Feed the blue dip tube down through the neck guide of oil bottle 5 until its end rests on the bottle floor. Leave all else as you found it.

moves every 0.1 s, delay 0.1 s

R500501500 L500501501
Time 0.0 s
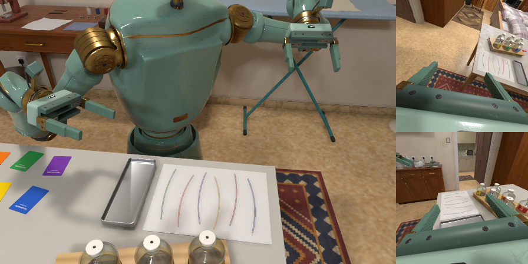C536 R447589380593516466470479407110e377636443 L574582431500553415400498499110e608594527

R499497501e495493500 L499497501e500490504
R499489502e489481504 L499489502499500500500e499476510
R498481503499500500500e485470506 L499480503e497466513
R499477502e484466505 L500476503e496464511
R500479500e486467504 L500479500e496468507
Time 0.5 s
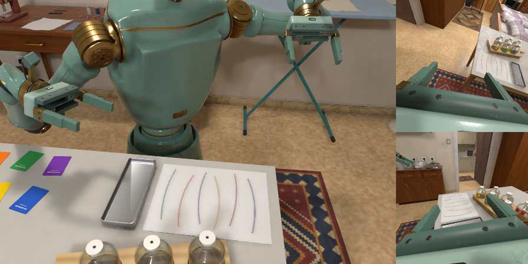C536 R446582381593515466470478407110e372626445 L573574432500553415400498499110e607582532

R500486499e488473502 L501486499e497476504
R500495499501500500500e491483501 L501495499501500500500e499487502
R501501499e495493499 L501501499e500495500
Le501499499
hold
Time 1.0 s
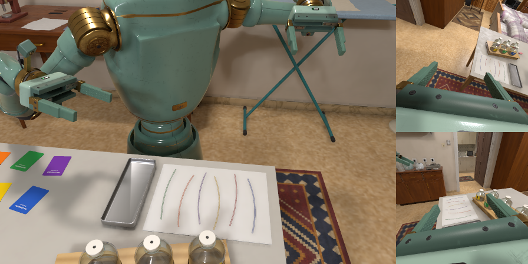C536 R447578380593516467470479407110e369618446 L574571431500554416400498499110e606576533

hold
R506502497502500499460
R514505493504500498460
R526508486509500497460
R536511480513500496460
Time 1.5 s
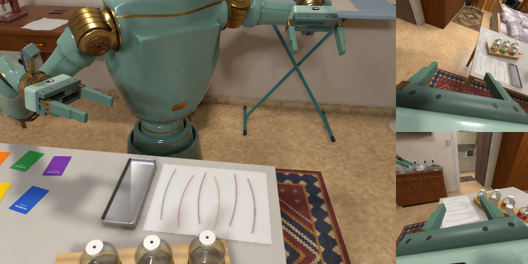C536 R455580376594516468470489405055e369618441 L574570431500554416400498499110e606576533

R542514478516501496460
R544515479518502498472
R543514482519503500500 L500501501
R540513485518504502500
R537513490518505504500e515484459
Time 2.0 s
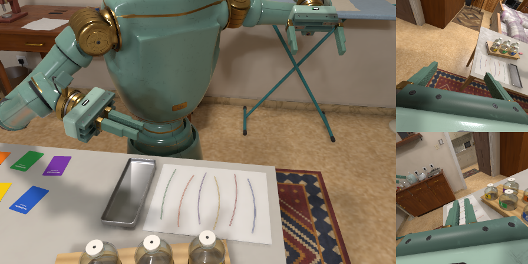C536 R475586367593523471467517407013e373610420 L574571431500554416400498499110e606576533

R534513495517506506500
R532513499516507507500
R530512503515508509500
R529512507515508510500
R528513510514508511500
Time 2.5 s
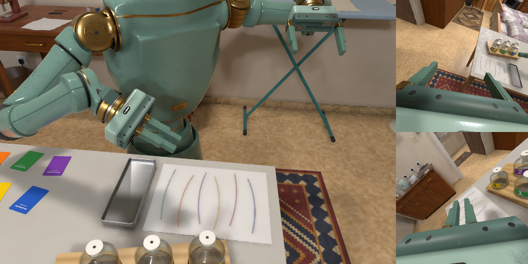C536 R492593367585544470453537420013e385605402 L574571431500554416400498499110e606576533

R527514512512508512500
R526514514511509513500
R526514516511509513500
R526515517510509513500
R526516519509510514500e547479477
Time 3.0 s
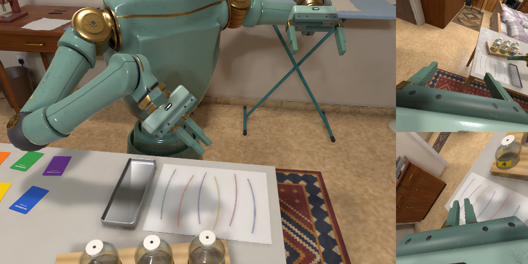C536 R507600374567568470433539437013e408602388 L574571431500554416400498499110e606576533

R526517520508510514500e546471478
R525517519507511514500e546467481
R525519519507511514500e547467486
R524520518506511514500e548467491
R523520517505511514500e549469496
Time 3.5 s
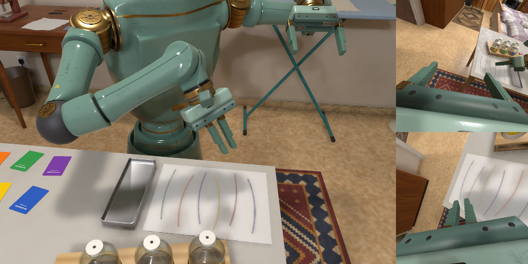C536 R520610384541586469413526457013e432586380 L574571431500554416400498499110e606576533

R521521515504512514500e548471500
R519520512503512513500e545473504
R515519508502511512500e539477507
R512517505501509510500e532482508
R507514501500508508500e523487507
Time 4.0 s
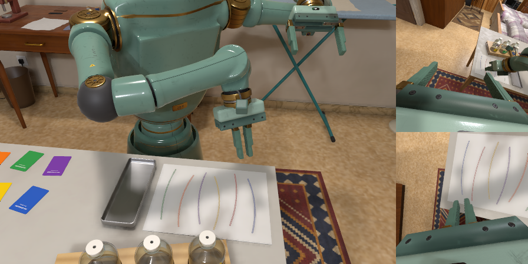C536 R530620389514594468403507477013e454574383 L574571431500554416400498499110e606576533

R503511499500506506500e516491506
R501508498500504504500e509493504
R500505499500502502500e505493502
R500503499e502493500
Re500493499
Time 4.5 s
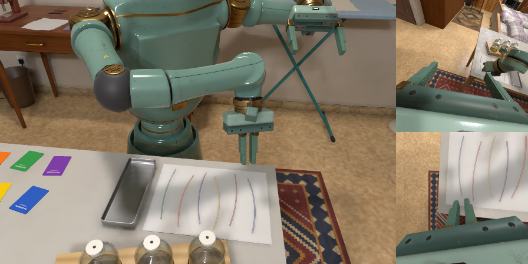C536 R531623388505594467401500484013e459571385 L574571431500554416400498499110e606576533

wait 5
R499501501
hold
hold
hold
R500504494500501500500e500496500
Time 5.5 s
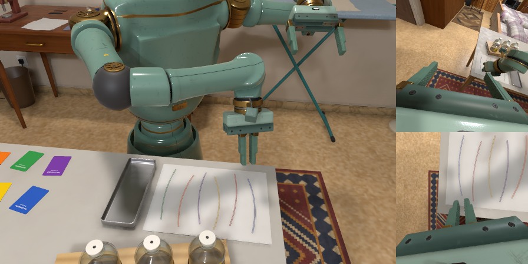C536 R531623388506594467401500484013e459570385 L574571431500554416400498499110e606576533

R501509487e500494500
R502514481500501500500e501493500
R502518480500501500500e501499500
R501518485499502500500
R500515493
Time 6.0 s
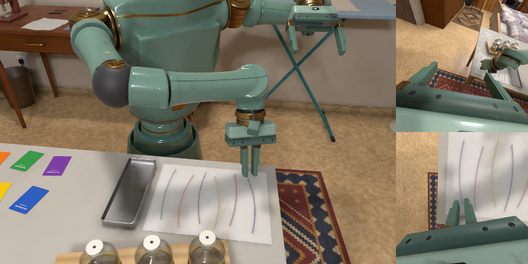C536 R532630380504594466401500486013e459570385 L574571431500554416400498499110e606576533

R500510498
R500506499500500500500
hold
hold
hold
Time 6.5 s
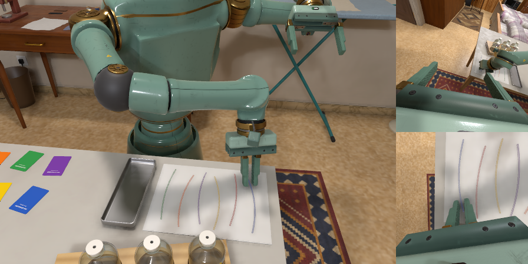C536 R532633379504594466401500487012e459572385 L574570431500554416400498499110e606576533

R500503500500500500494
hold
hold
R499502500500500500497
hold
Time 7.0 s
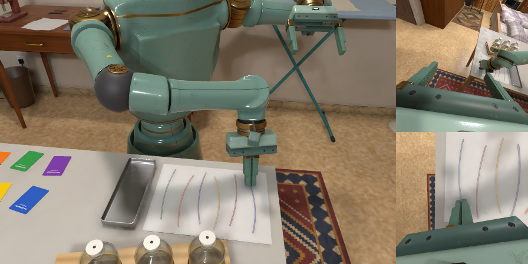C536 R532633379505594466401500487000e459572385 L574571431500554416400498499110e606576533

R499502500500500501506
hold
R499502500500500500500
hold
hold
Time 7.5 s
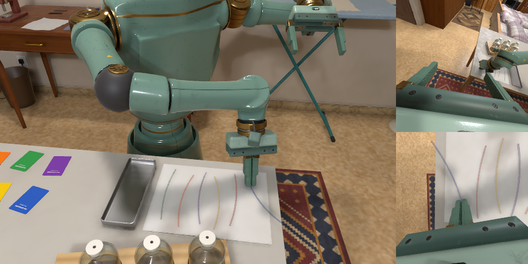C536 R532633379504594467401500487003e459572385 L574571431500554416400498499110e606576533

hold
hold
R499497500
R499491500
R499483500
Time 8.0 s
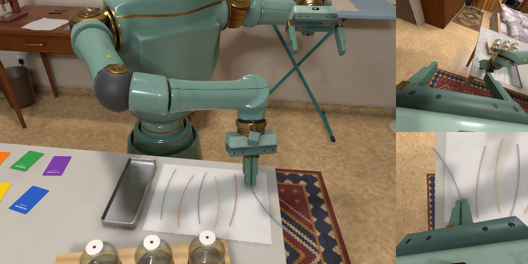C536 R532631379504594467401500487003e459571385 L574571431500554416400498499110e606576533

R500477500500501500500
R501470499501502499500
R502465499502504498500
R503460498504507497500
R504458497506510495500
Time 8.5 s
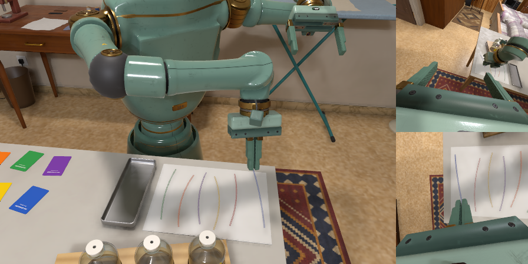C536 R533614379505595469400503493003e458561385 L574571431500554416400498499110e606576533

R505459496507511494500
R504464495507510495500
R502473496505508496500
R501484498503506497500
R500493499
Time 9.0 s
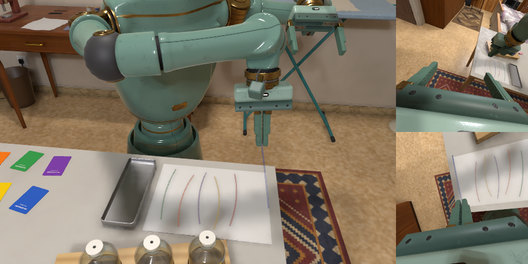C536 R534598377509597478401511509003e458554385 L574571431500554416400498499110e606576533

hold
hold
hold
hold
R498497499501502499500
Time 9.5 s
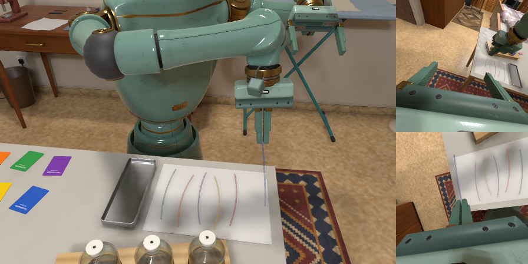C536 R534597377509597478401511510003e458554385 L574571431500554416400498499110e606576533

R496491496503504498500
R491482492505508495500
R487475488507511494500
R481472484509513493500
R478472481510515492500
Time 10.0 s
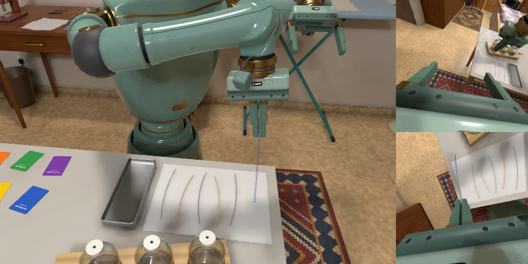C536 R529587372515598487405518526003e451551383 L574571431500554416400498499110e606576533

R474474479509516492500
R472476478509516492500
R469478477510515492500
R467481475510515492500
R465485474510515492500
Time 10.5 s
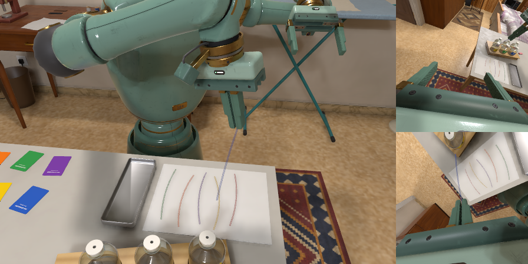C536 R514574360527596498420524555003e435550380 L574571431500554416400498499110e606576533

R464487473510516492500
R463489473510516492500
R463490473509515492500
R462492472509515492500
R462495473510515492500
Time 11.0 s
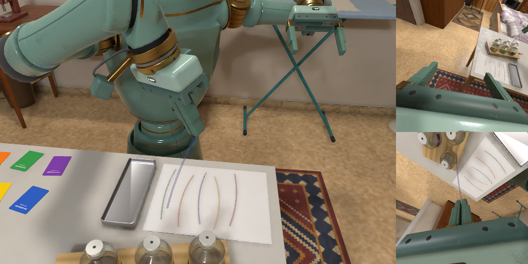C536 R495568345542591505442522579003e420553379 L574571431500554416400498499110e606576533

R462497473510515492500
R463498473509515492500
R465499474509515492500
R467500476509515492500
R470501478508514493500
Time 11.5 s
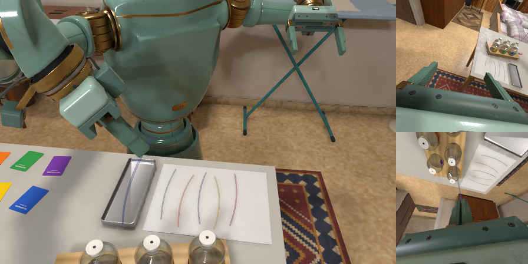C536 R476567331557582507469513594003e410556380 L574571431500554416400498499110e606576533

R474502481508513494500
R478503484507511494500
R482503486506510495500
R486503489505509496500
R490502492504507497500
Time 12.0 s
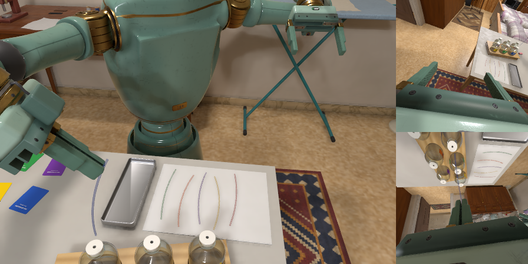C536 R465567322566575505489503599003e406557381 L574571431500554416400498499110e606576533

R493502495502505498500
R495501497502503498500
R497501498
R498501499500501499500
R499501500500501500500
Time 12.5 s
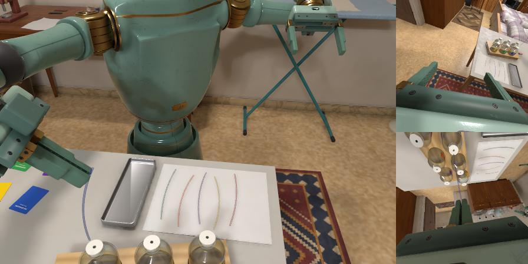C536 R463568320569572504494500600003e406558381 L574571431500554416400498499110e606576533

hold
hold
hold
R500502501
R501502502
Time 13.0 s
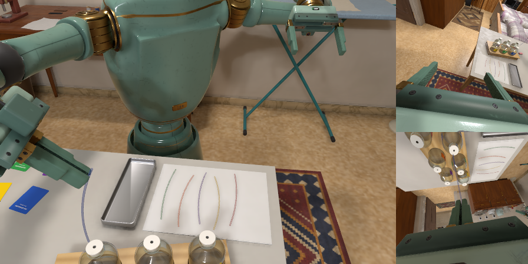C536 R463568320569573504494500600003e405558381 L574571431500554416400498499110e606576533

R501503502
R501504503
R501505503
R500505503
R500504502
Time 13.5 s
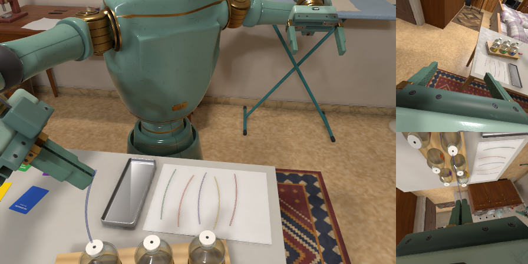C536 R463570321569573504495500600003e404560381 L574571431500554416400498499110e606576533

hold
hold
R500501501
hold
R500501501
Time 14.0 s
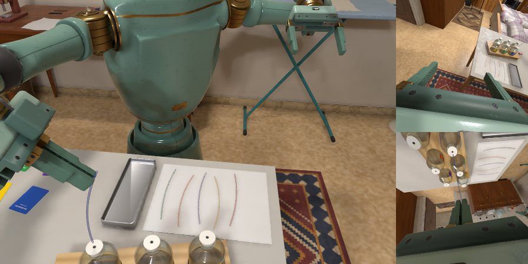C536 R464570321569573504495500600003e404560381 L574571431500554416400498499110e606576533

hold
hold
hold
hold
R499502501
R499504501
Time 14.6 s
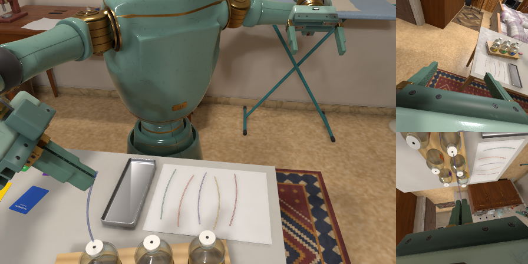C536 R464570321569573504495500600003e403560381 L574571431500554416400498499110e606576533

R499504501
R499504501
R500503501
R500504501
R500504501
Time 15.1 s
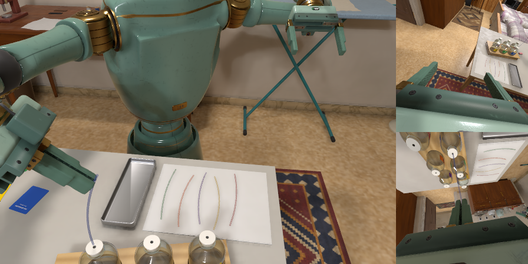C536 R463572321569573504495500600003e403562382 L574571431500554416400498499110e606576533

R500505500
R500505500
R500505501
R499505501
hold
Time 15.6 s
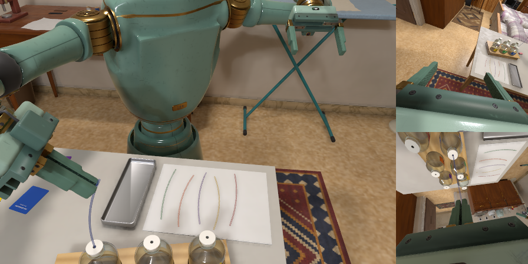C536 R464574321569573504495500600003e402563382 L574571431500554416400498499110e606576533

hold
R500501501
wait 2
R499503501500500499500
R499507501
R497513501500500497500
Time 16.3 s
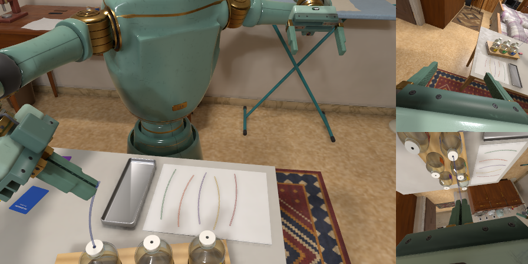C536 R463576321569572504495500600003e401564382 L574571431500554416400498499110e606576533

R496518500500500496500
R494521500501500494500
R494522501501500493500
R493522501500500492500
R493522501500500491500
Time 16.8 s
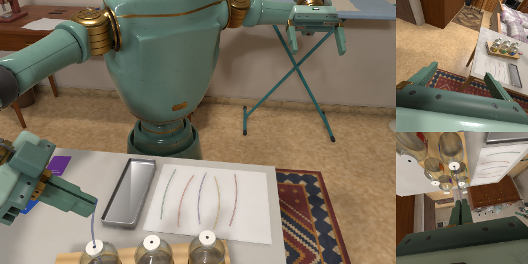C536 R461586321576564504495500600003e396572384 L574571431500554416400498499110e606576533

R494521501500500491500
R495520501501500492500
R497516501501500494500
R498512500500500496500
R498507501
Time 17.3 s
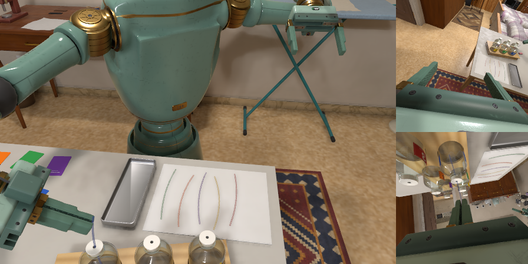C536 R459595321584554505495500600003e392578387 L574571431500554416400498499110e606576533

R499505501500500499500
hold
R500501500500500499500
hold
hold
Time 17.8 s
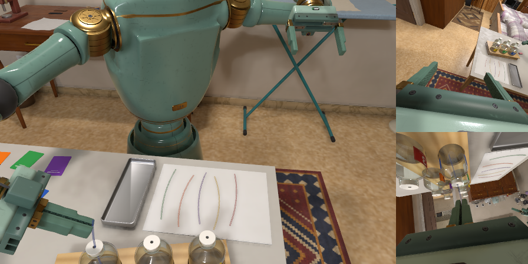C536 R458596321585553505495500600003e392579387 L574571431500554416400498499110e606576533

hold
R500501501500500500529
hold
hold
hold
hold
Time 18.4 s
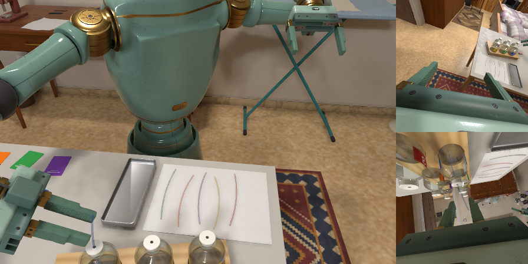C536 R458596321585553505495500600032e392579387 L574571431500554416400498499110e606576533

R495498500
R489493500
R480484499
R472475499
R469468499
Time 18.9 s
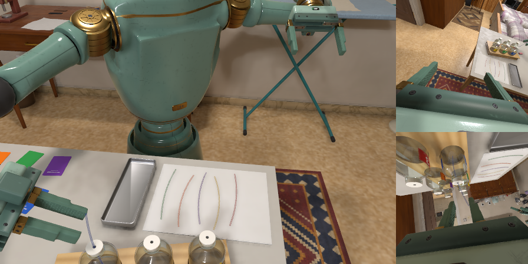C536 R452591320585553505495500600032e390576387 L574571431500554416400498499110e606576533

R470464499
R477469499
R485479499
R493489500
hold
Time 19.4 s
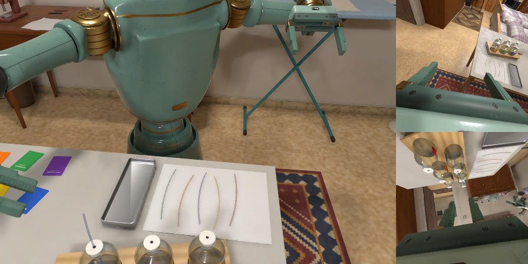C536 R440576320585553505495500600032e390568387 L574571431500554416400498499110e606576533

hold
hold
hold
hold
hold
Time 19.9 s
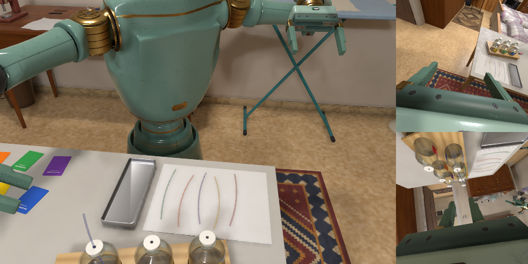C536 R440576320585553505494500600032e390568387 L574571431500554416400498499110e606576533

hold
hold
hold
hold
hold
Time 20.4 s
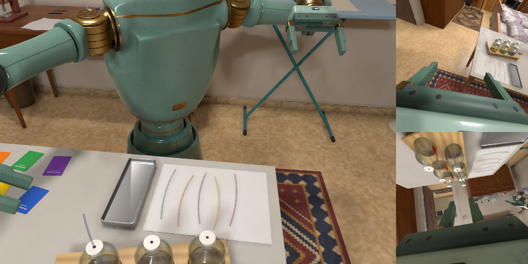C536 R440576320585553505494500600032e390568387 L574571431500554416400498499110e606576533

done
